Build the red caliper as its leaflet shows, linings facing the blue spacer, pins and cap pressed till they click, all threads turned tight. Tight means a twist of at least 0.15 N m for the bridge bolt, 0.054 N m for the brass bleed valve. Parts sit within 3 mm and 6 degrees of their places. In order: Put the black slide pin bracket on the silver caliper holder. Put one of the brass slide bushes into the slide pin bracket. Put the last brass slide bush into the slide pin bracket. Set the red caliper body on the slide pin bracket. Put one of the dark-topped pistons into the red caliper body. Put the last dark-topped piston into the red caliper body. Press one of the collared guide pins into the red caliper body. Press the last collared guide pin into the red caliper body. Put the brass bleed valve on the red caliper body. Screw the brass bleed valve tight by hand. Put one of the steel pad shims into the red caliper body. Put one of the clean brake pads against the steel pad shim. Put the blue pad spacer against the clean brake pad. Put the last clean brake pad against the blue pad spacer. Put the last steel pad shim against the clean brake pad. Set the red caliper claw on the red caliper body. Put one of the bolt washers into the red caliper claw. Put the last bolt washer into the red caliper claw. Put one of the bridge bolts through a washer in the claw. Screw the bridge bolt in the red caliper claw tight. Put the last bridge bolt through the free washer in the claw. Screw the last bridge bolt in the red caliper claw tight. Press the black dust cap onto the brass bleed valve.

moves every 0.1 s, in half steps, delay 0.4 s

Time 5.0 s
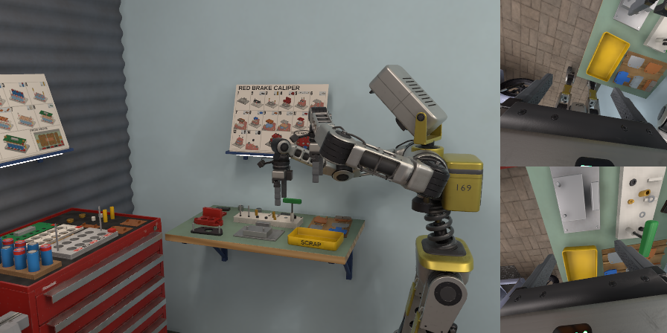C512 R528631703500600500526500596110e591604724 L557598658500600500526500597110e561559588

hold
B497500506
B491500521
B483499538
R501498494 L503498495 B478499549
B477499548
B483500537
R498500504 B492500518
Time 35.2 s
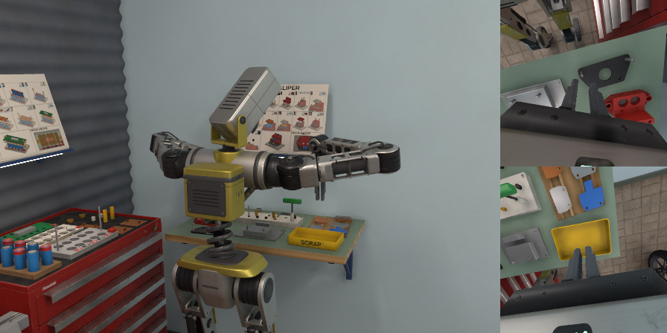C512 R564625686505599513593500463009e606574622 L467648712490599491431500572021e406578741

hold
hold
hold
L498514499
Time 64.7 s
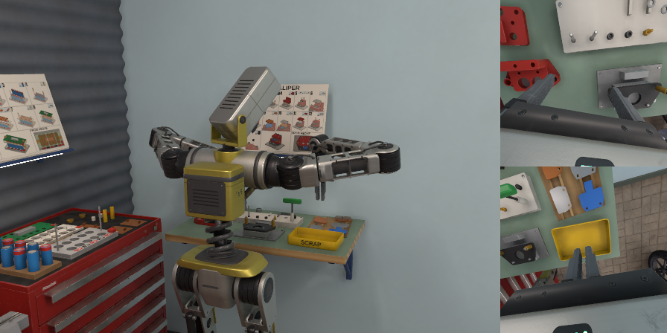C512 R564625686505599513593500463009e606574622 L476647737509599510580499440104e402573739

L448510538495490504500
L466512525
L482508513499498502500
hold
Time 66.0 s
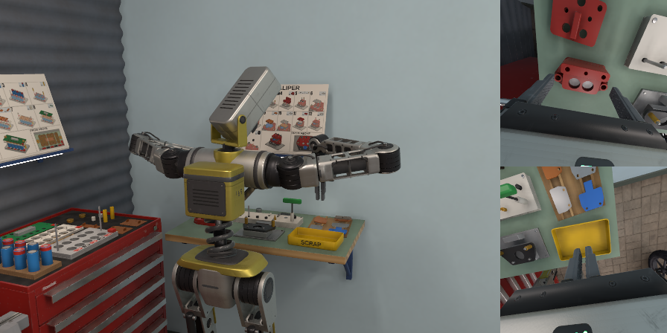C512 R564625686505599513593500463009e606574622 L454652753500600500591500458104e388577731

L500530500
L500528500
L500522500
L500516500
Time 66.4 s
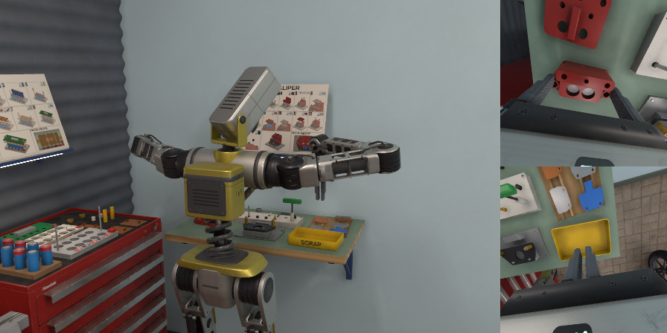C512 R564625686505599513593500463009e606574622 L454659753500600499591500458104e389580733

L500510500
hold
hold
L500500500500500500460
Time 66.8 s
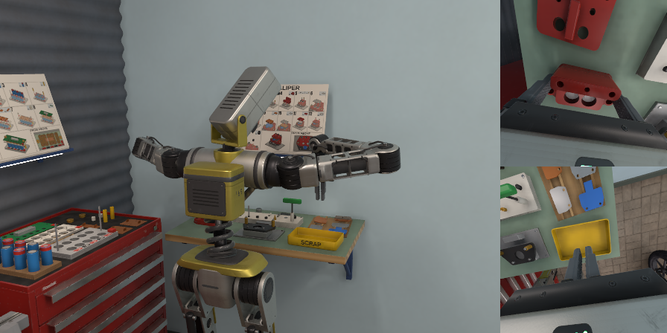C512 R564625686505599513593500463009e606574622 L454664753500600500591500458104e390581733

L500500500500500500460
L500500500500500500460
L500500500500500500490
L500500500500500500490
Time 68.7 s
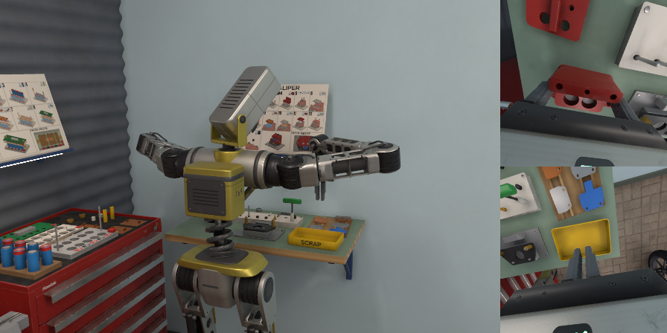C512 R564625686505599513593500463009e606574622 L463654747500600499591500459092e396577736

L592476441e601482512
L592484441500498500500e604486506
L583496443501498498500e598496501
L572504451503498499500e586502497
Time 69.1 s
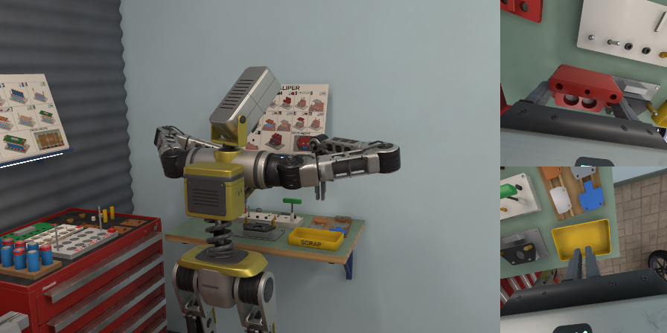C512 R564625686505599513593500463009e606574622 L485645733499600499592500460092e419570743

L551510464501498498500e566502492
L532512479501498498500e540504494
L514508492
hold
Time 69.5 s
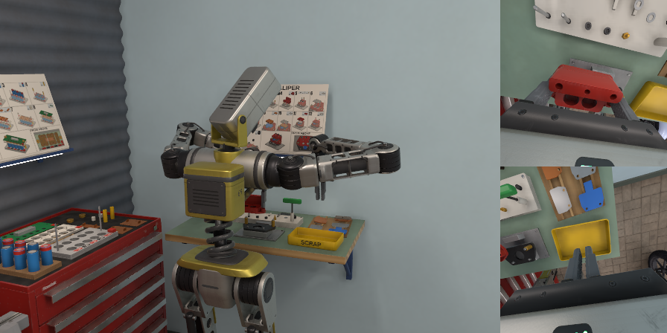C512 R564625686505599513593500463009e606574622 L503643721499600499592500461092e440569743

hold
L500496500
hold
hold
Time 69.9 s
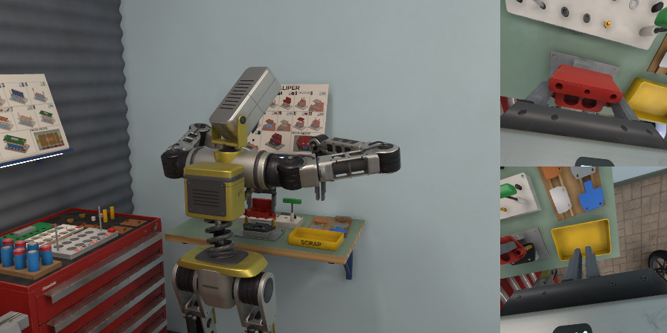C512 R564625686505599513593500463009e606574622 L509646717500600500593500463092e445569743

hold
L500498500
L500504500503500499500
L498506499
L498506499
L500504500
L500504500
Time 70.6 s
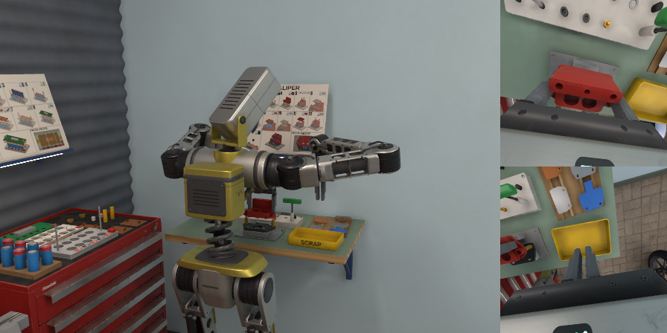C512 R564625686505599513593500463009e606574622 L509646717500600501593500463092e445570743

L500504500
L500504500
L500504500
L500506500
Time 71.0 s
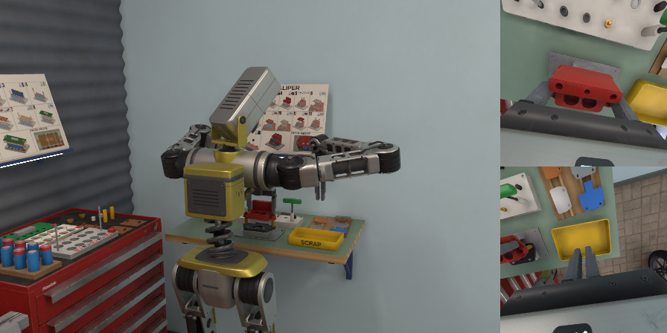C512 R564625686505599513593500463009e606574622 L509648717500600501593500463092e446570743

L500510500
L500494500
hold
hold
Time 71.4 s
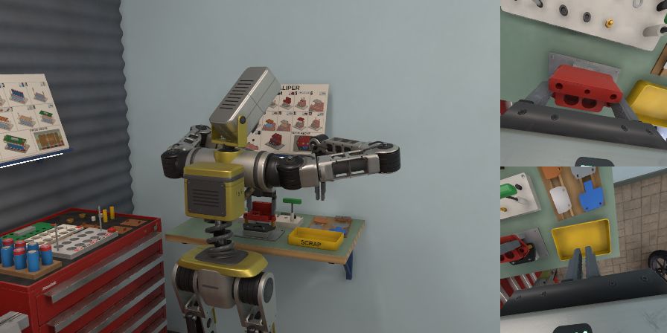C512 R564625686505599513593500463009e606574622 L509649717500600501593501463092e446571743

hold
hold
hold
hold
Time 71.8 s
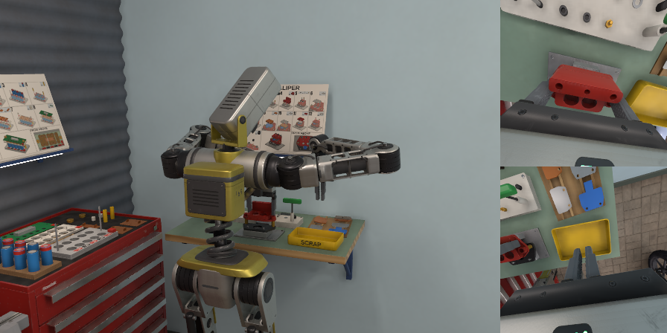C512 R564625686505599513593500463009e606574622 L509649717500600501593500463092e446571743

L500494500
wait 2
L500498500
L500502500
L500504500
L500502500
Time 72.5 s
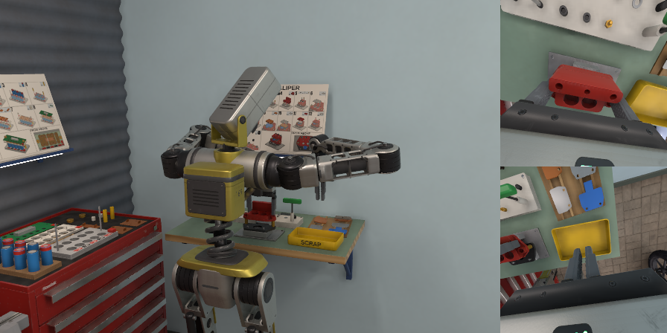C512 R564625686505599513593500463009e606574622 L509649717500600501593500463092e446571743

hold
hold
L500498500
L500502500
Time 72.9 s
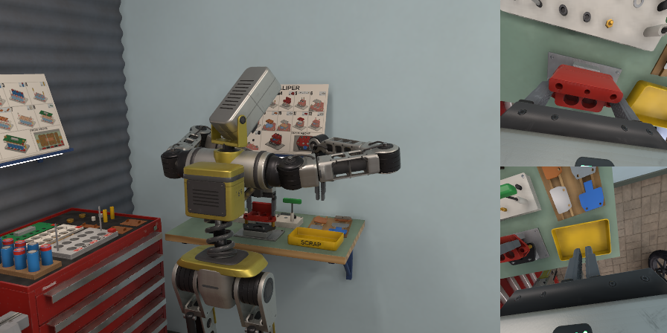C512 R564625686505599513593500463009e606574622 L509650717500600501593500463092e446571743

L501506498
L501508498
L499508497
L498508499
L500508500
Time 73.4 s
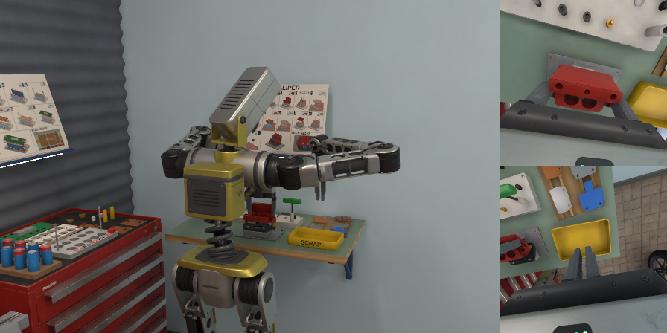C512 R564625686505599513593500463009e606574622 L509651717500600501593500463092e446572743

L500506500
L501506498
L501508498
L500508500
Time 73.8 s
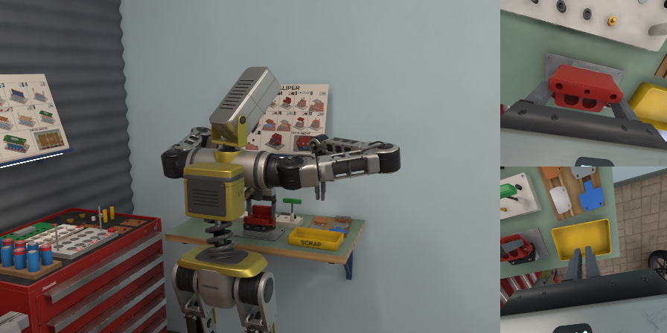C512 R564625686505599513593500463009e606574622 L509653717500600501593500463092e446573743

hold
hold
L500496500500500500500
hold
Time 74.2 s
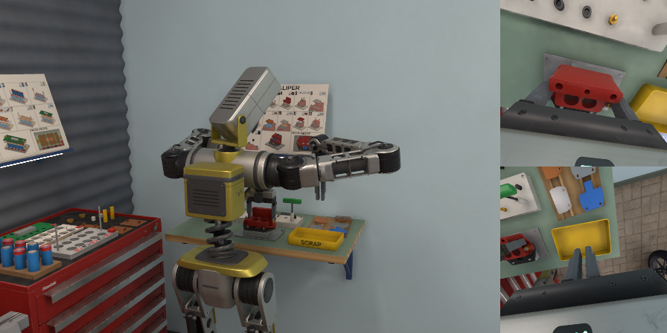C512 R564625686505599513593500463009e606574622 L509655717500600501593500462092e447575743

hold
hold
L500500500500500500510
L500500500500500500504
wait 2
L500500500
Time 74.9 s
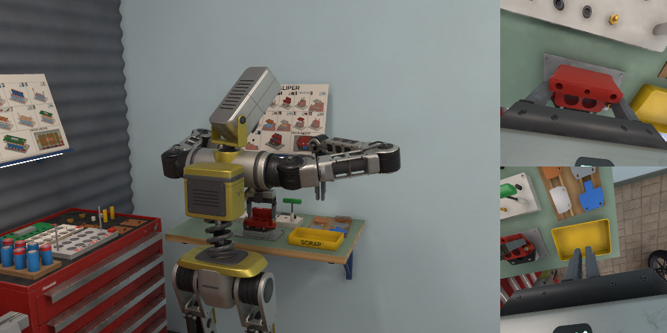C512 R564625686505599513593500463009e606574622 L509655717500600500593500463092e447575743

L500490500
L500476500
L498466499
L500462500
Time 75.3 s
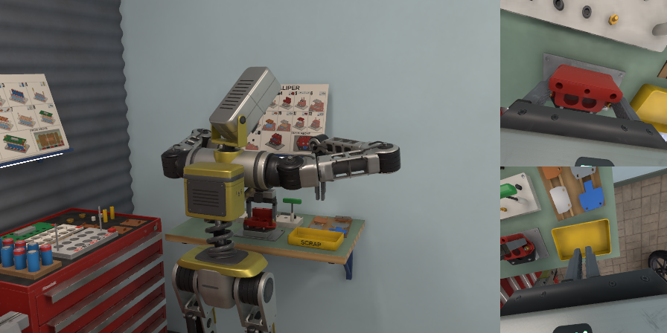C512 R564625686505599513593500463009e606574622 L509655717500600500593500463096e447575743

L500464500
L500464500
L499464506503500499500
L499464518
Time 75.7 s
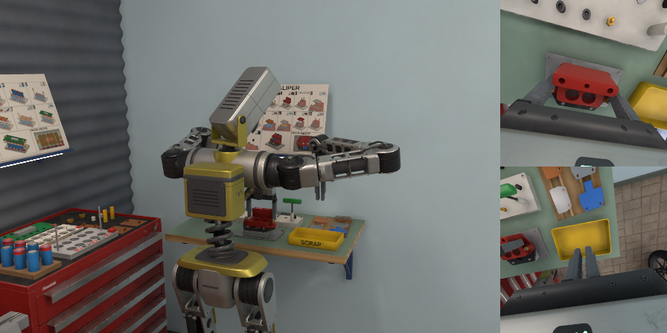C512 R564625686505599513593500463009e606574622 L509650717500600500593500463096e445572743

L498474549509496496500
L497490580517494493500
L495506605525492491500e470492502
L495518613531490489460
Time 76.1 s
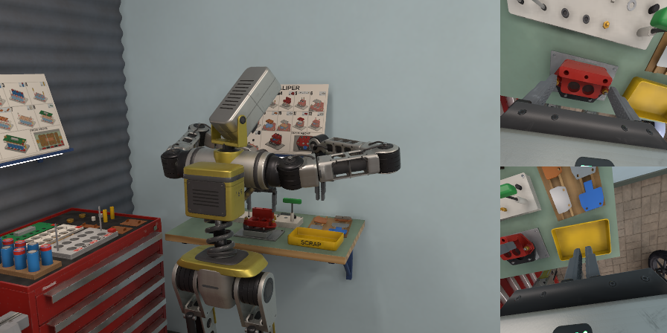C512 R564625686505599513593500463009e606574622 L509643717501600501593500463096e444569743

L495524618535488490460
L497530619538486489460
L497532619540484490478
L496534616537484491500
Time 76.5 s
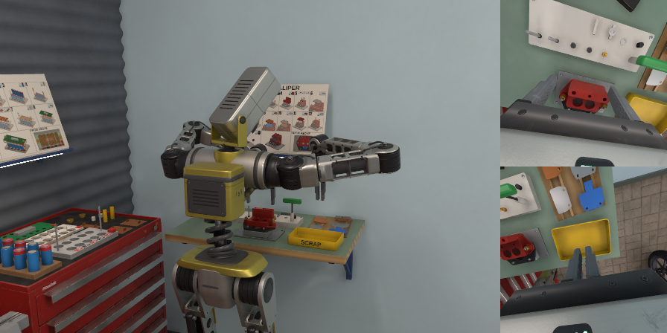C512 R564625686505599513593500463009e606574622 L509640732505599512594500466096e439567743

L497534606533484493500
L498534592528486495500
L498530567518488496500
L498526542510492499500
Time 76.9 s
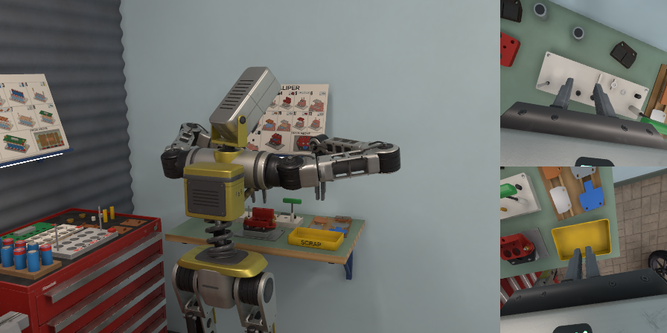C512 R564625686505599513593500463009e606574622 L508647761510590542597500477037e436571744

L498516520505496498500
L502508505
hold
hold
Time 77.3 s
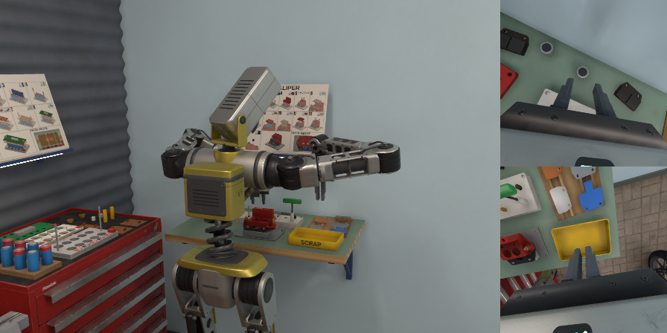C512 R564625686505599513593500463009e606574622 L507654778508582557599500487037e439576745

L500500500
hold
hold
L501510510
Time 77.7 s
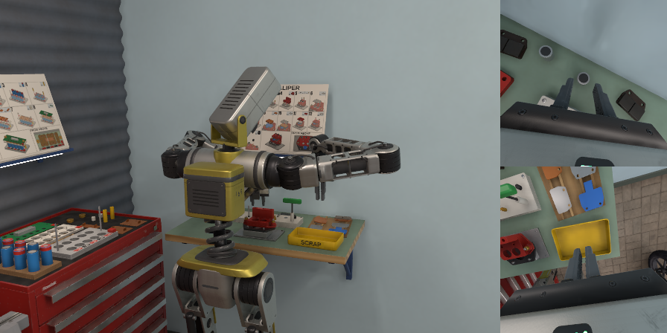C512 R564625686505599513593500463009e606574622 L507655780508581558599500488037e439577745

L503520520
L502524522
L501522519
L501520514
L500518512
L501512507
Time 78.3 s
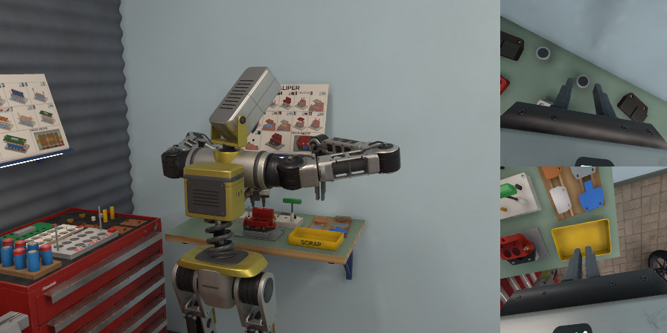C512 R564625686505599513593500463009e606574622 L507659783507581558599500488037e440580745

hold
L502500501
L500500500500500500462
L500500500
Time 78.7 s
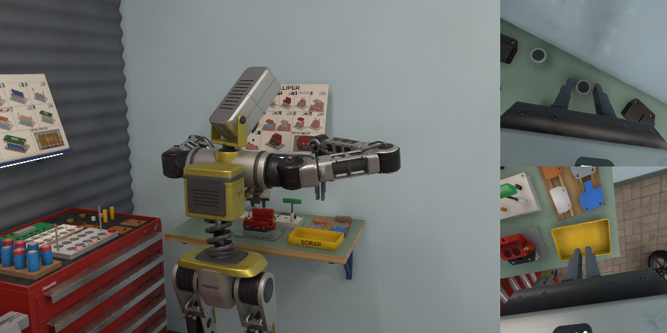C512 R564625686505599513593500463009e606574622 L507662786507581558599500488037e441582745

hold
hold
hold
hold
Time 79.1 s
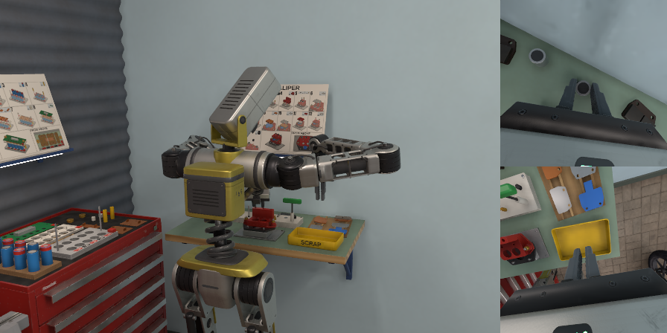C512 R564625686505599513593500463009e606574622 L508662786508581558599500488026e441582745

L499486497
L501472489500502500500e494474499
L504462468500506500500
L503460445497508501500
L503458424497510501500
L503456411497510501500
L505456403497510501500
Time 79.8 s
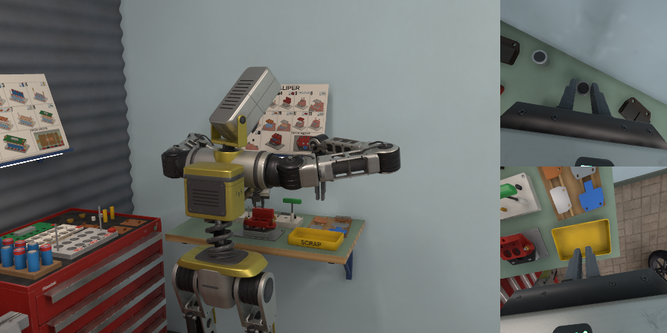C512 R564625686505599513593500463009e606574622 L508658783509581558599500486026e440578745

L503456402500510500500
L501458402500508500500
L501458402500506500500
L502460401502506501500
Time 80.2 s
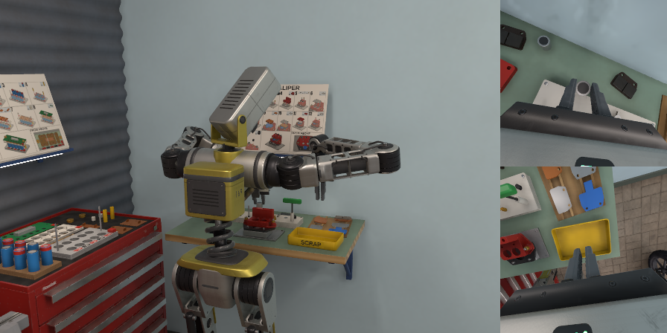C512 R564625686505599513593500463009e606574622 L508649767512582556598500479026e438573744

L503464399502506501500e537468486
L504466400503506499500e546470482
L505474398501508498500e554476480
L507490399500508500500
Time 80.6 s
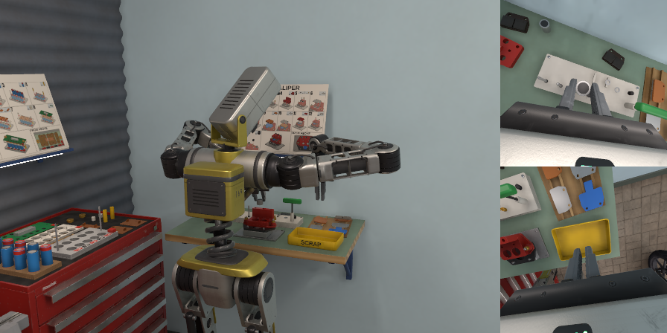C512 R564625686505599513593500463009e606574622 L509639744516581556596500473026e441565742

L509508405500510500500
L509534425500510500500
L509552450500508500500
L504552475
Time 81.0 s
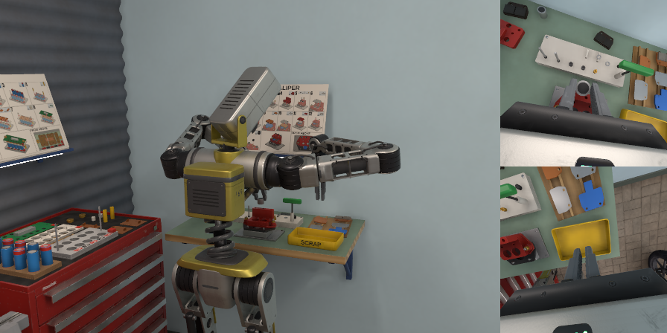C512 R564625686505599513593500463009e606574622 L509634725519581556595499468026e449560739

L501536489
L499518497
L500506500
L502502501
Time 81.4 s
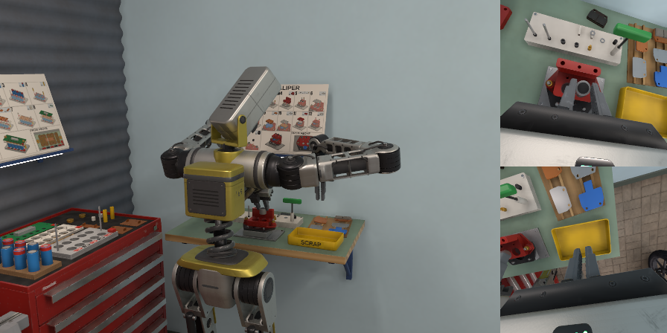C512 R564625686505599513593500463009e606574622 L511643710522580555593500463026e465566735

hold
L500500500
hold
hold
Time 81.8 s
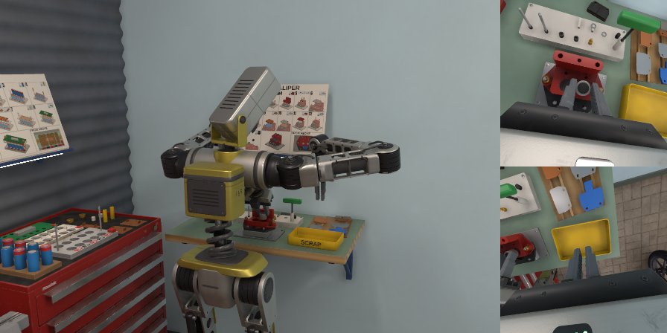C512 R564625686505599513593500463009e606574622 L511645710522581555593500463026e466567735

L500502500
L500506500
L500508500
L500508500
L500508500
L500508500
L500506500
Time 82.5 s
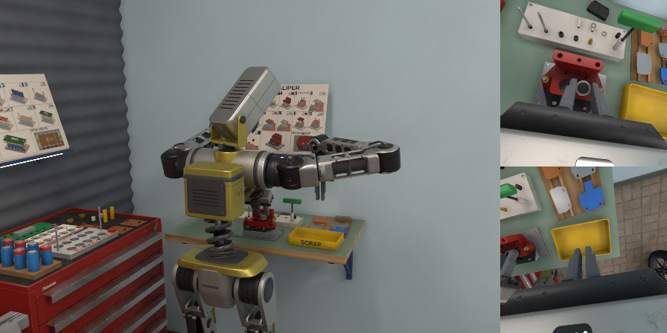C512 R564625686505599513593500463009e606574622 L511646710522581555593500463026e466568735

L500506500
L500508500
L498510499
L498510499
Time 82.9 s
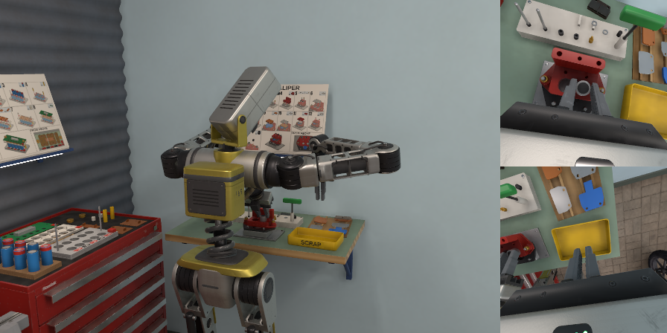C512 R564625686505599513593500463009e606574622 L511648710522581555593500463026e467569735

L501508498
L501506498
L498504499
L498502499497500501500
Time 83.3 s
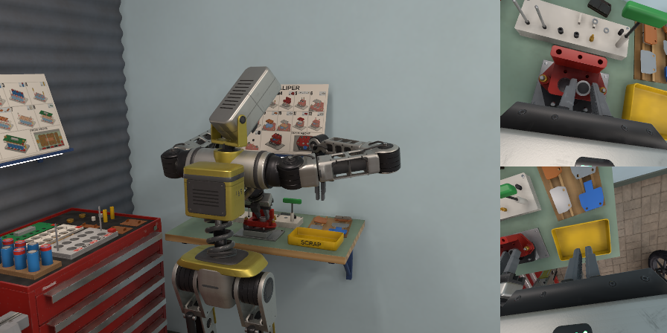C512 R564625686505599513593500463009e606574622 L511650710522580555593500463026e467570734

hold
hold
L498502499500500500510
L498502499500500500506
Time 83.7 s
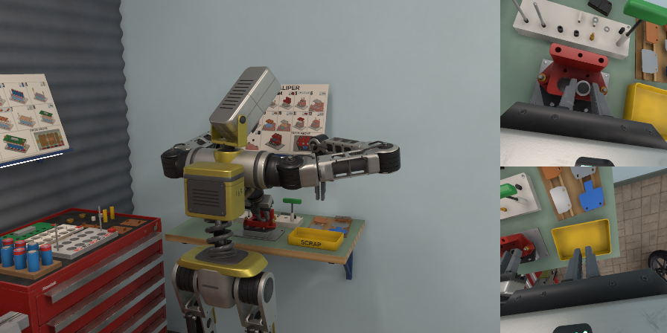C512 R564625686505599513593500463009e606574622 L511651710523580555593500463026e468571734

hold
hold
L500494500
L500480500
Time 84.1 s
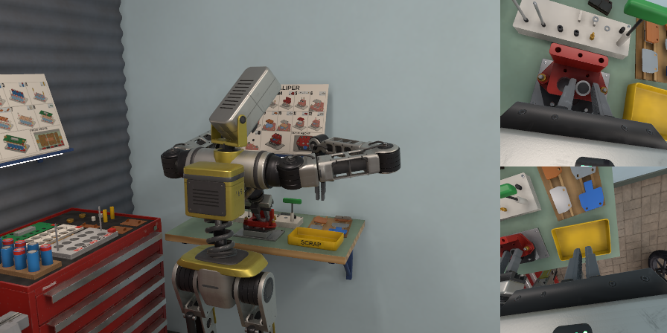C512 R564625686505599513593500463009e606574622 L511651710522581555593500463036e468571734

L497462510503498499500
L490450527505494498500
L480450553505486498500
L469458581508478498500
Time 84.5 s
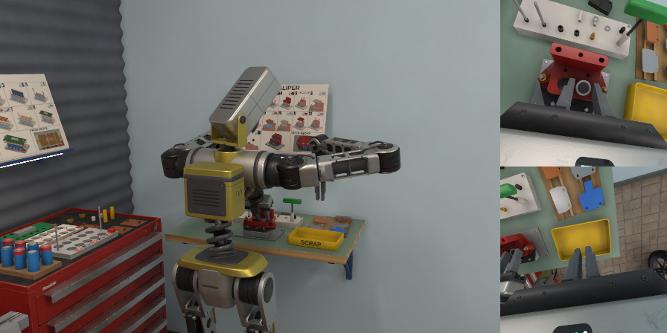C512 R564625686505599513593500463009e606574622 L511650710522581555593500463032e467569735

L463474598508472498505
L463492605505472498500
L465506606502472501500
L465518606499474502500
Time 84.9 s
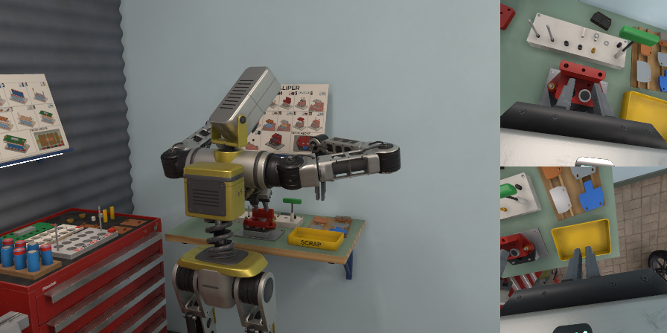C512 R564625686505599513593500463009e606574622 L508640718519579559595500469032e457562737

L469526604497476501500
L471530603496478498500
L472530601496482498500
L472532601496484500500
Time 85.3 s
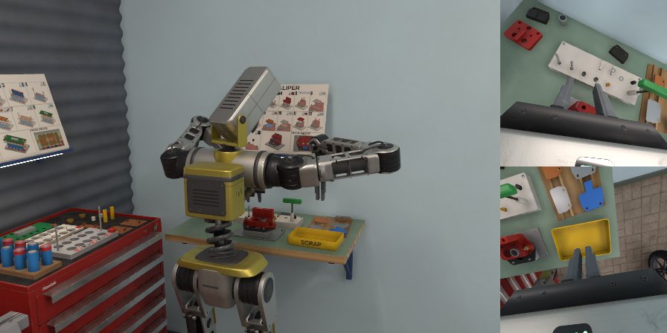C512 R564625686505599513593500463009e606574622 L500639740507577564599500489037e443563741

L474532602496486500500
L476530603496488500500
L477528597496492500500
L479526589498494499500
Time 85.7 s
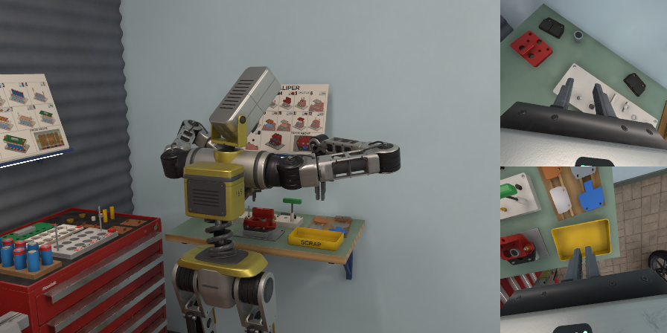C512 R564625686505599513593500463009e606574622 L494645762497579562600500505037e433568743

L484520571498496499500
L490518547
L496512523
L500506509
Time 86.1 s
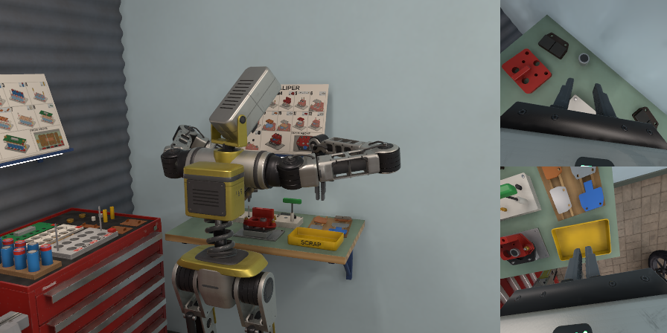C512 R564625686505599513593500463009e606574622 L489652784492581558599500513037e430573745

hold
hold
hold
L500500500
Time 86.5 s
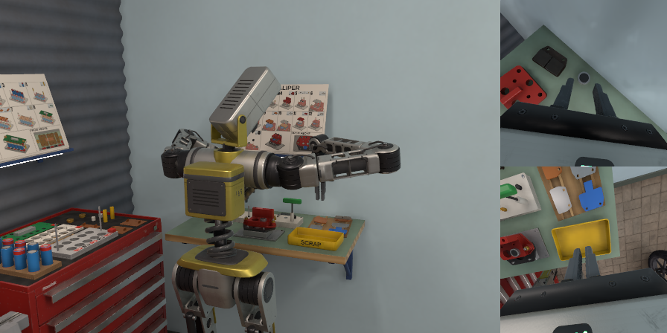C512 R564625686505599513593500463009e606574622 L487655792492581558599500514037e430576745

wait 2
L499510511
L497520519
L497524519e501526503
L498522517e501528503
L498520517e502520501
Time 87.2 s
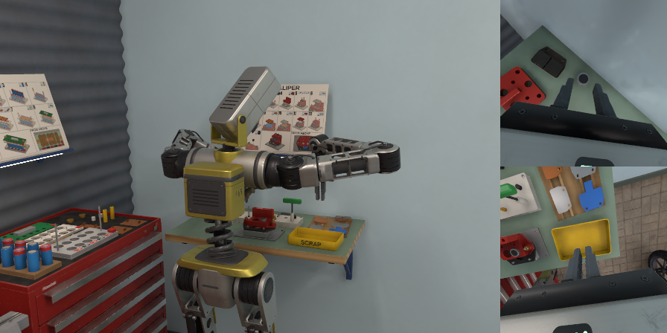C512 R564625686505599513593500463009e606574622 L487655793492581558599500514037e431576745

L500518513e506514501
L499512506e502512501
Le502506501
hold
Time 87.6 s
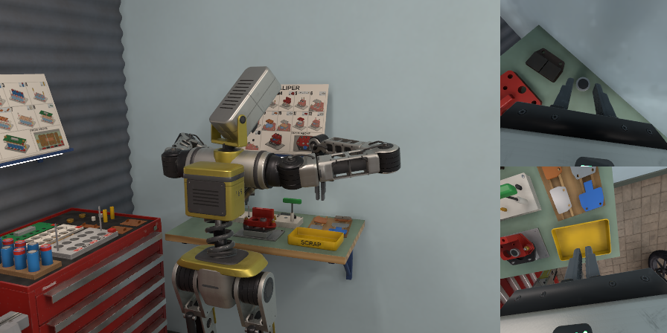C512 R564625686505599513593500463009e606574622 L486660797492581558599500514037e431581745

L500500500500500500463
hold
hold
hold
